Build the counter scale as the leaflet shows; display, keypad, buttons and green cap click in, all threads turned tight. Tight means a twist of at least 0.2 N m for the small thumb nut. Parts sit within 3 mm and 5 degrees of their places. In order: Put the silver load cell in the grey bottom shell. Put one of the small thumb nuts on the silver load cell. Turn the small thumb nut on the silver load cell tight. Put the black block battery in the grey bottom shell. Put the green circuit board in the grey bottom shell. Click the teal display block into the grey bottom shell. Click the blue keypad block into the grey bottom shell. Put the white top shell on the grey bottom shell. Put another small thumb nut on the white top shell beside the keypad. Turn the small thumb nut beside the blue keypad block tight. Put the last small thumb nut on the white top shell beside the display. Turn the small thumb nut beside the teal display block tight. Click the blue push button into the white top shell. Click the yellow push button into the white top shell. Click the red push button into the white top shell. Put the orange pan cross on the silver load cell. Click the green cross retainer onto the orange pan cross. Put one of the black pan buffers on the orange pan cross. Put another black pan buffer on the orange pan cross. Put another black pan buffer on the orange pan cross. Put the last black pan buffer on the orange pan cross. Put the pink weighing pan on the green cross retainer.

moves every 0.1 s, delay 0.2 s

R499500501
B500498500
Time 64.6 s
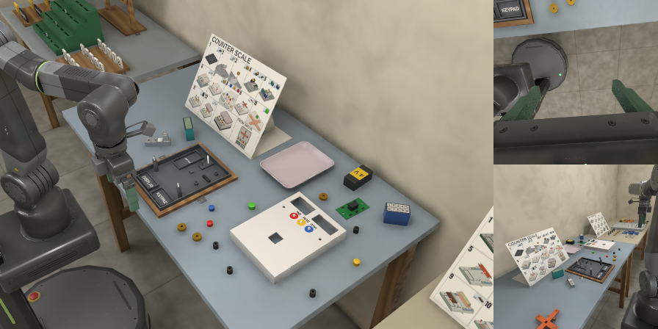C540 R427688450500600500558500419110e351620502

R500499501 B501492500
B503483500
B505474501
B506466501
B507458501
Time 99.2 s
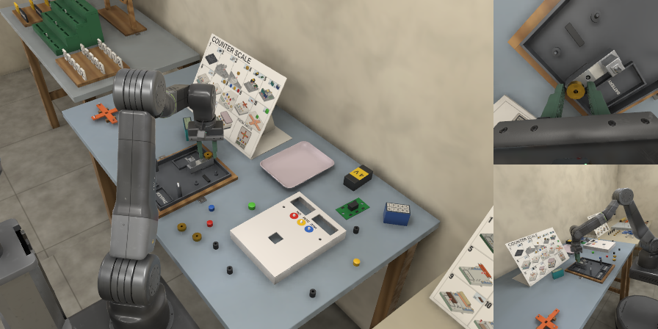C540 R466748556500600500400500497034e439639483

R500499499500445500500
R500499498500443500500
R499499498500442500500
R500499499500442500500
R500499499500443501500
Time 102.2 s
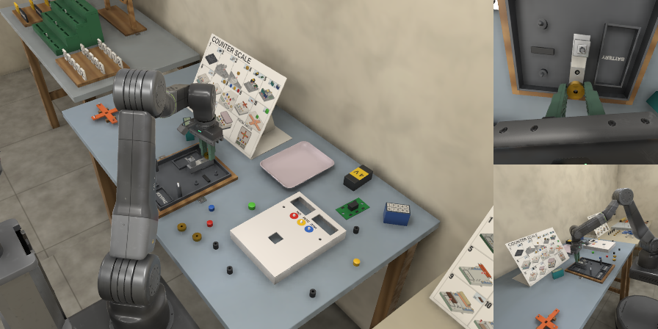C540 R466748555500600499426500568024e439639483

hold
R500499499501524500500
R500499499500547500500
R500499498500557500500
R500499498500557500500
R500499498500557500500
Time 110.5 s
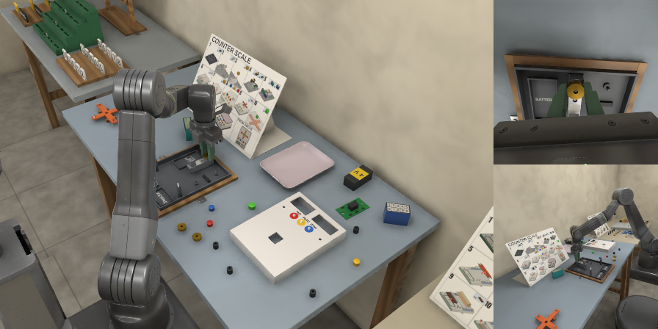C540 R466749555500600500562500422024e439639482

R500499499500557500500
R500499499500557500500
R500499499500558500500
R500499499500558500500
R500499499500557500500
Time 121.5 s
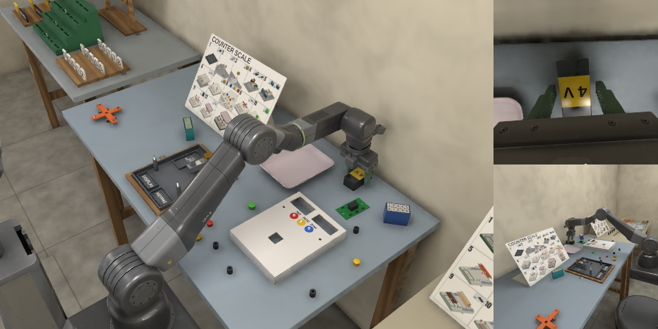C540 R588753534516598513564500423060e501672481

R499499499500500499490
R499499499500500499490
R499499499500500500490
hold
hold
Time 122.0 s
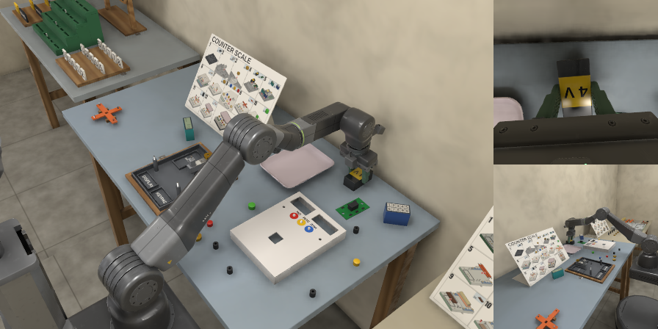C540 R588753534516598513564500423043e500672481

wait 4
R499498500
hold
hold
hold
R499485500501496500500
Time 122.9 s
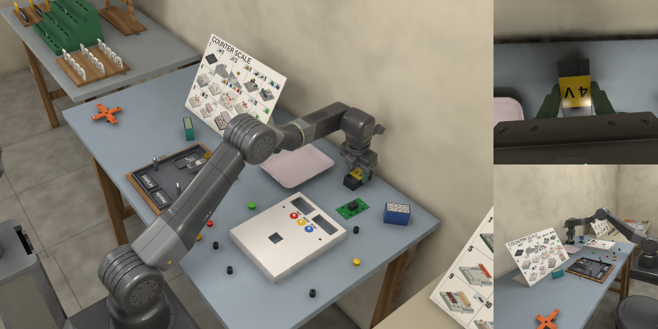C540 R588753534516598513564500423043e500672481

R498468500501489500500
R495449501500478500500
R487440502500469500500
R470444506500464500500
R453458510500463499500
R439477513500463500500
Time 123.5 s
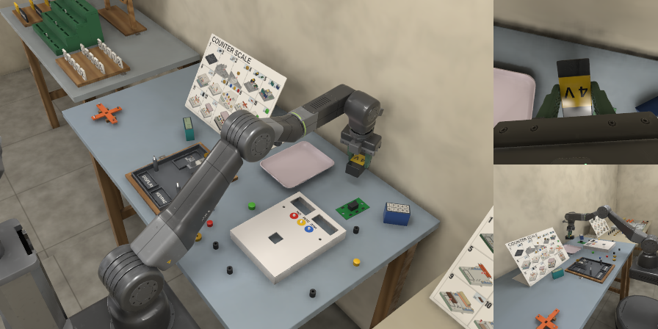C540 R585735534511598517583500445043e498667478

R434490514500463500500
R432497514500463500500
R431499513500462500500
R431499513500462501500
R432498512500463501500
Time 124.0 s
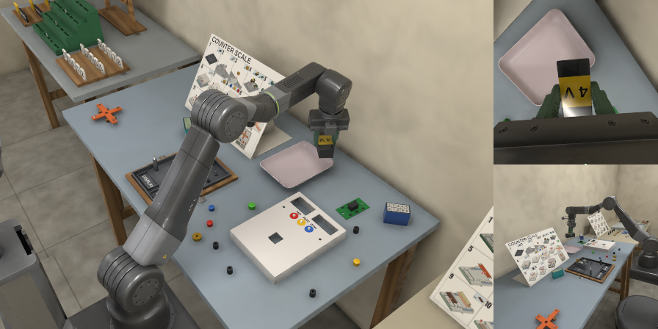C540 R555723541498598520599499510043e482649475

R432498512500463501500
R432498512500463500500
R433499512500463500500
R433499512500463500500
R434498511500463501500
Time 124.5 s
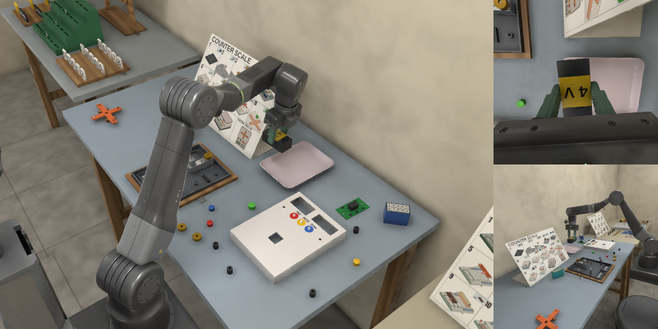C540 R518723548485598514570500572043e465640474

R434498511500463501500
R434498511500463500500
R434498511500463500500
R435500511500464501500
R437504511500464501500
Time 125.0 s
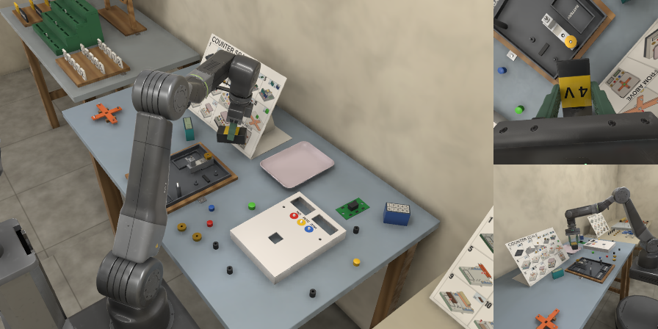C540 R483724554480598501508501600043e450637477

R443518510501465501500
R452532507501468500500
R471540504500481500500
R487539501500493501500
R497529499
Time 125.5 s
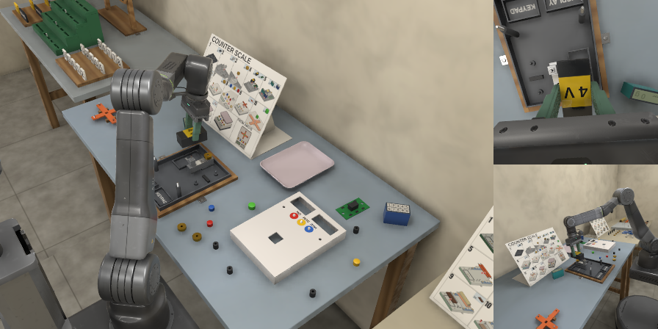C540 R451731560483598489446500584043e437640484

R500517499
R500507499
hold
hold
hold
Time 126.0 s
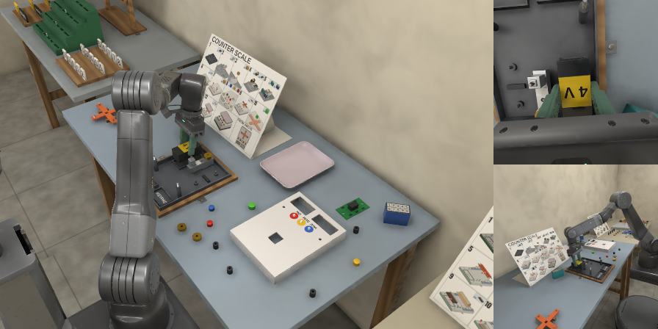C540 R448746561483598487441500581043e435644489

hold
hold
R501498498
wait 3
R499502499500501500500
R499505499500502499500
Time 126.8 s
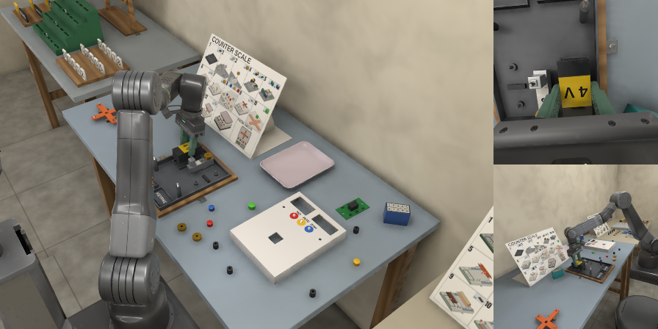C540 R448746560483598487441500581043e436644489

R500506498
R500504498
R500503499
R500503499
R500504499
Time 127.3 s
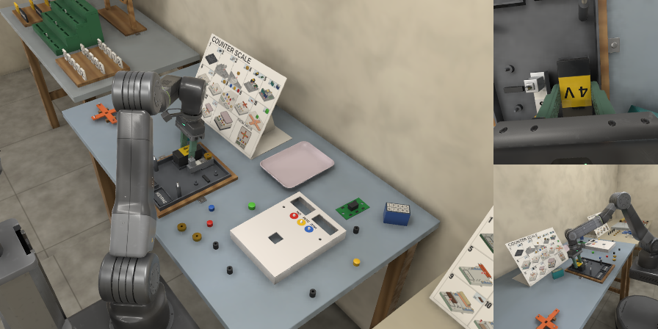C540 R448749560483598488442501582043e435645490

R500505499
R500503499
hold
hold
hold
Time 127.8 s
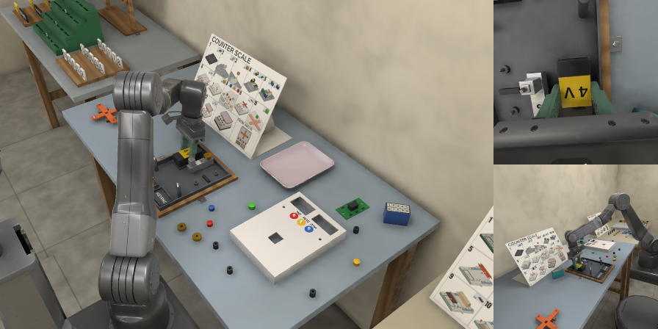C540 R448751560483598488442501582043e436646491

R500499499500500500510
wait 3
R499497498
R499487498
R501475498500502500500
R509460496501509499500
